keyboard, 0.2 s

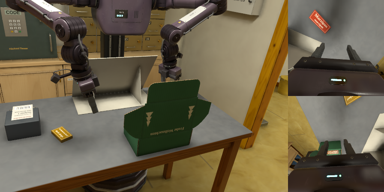R -154 420 733, 24 96 10, -39 1 92, 50. L 174 468 1069, 15 98 14, 70 0 -72, 74. Base. Camera 593, 4 44 90, 100 -8 0

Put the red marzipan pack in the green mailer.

L> d9 w37 q15
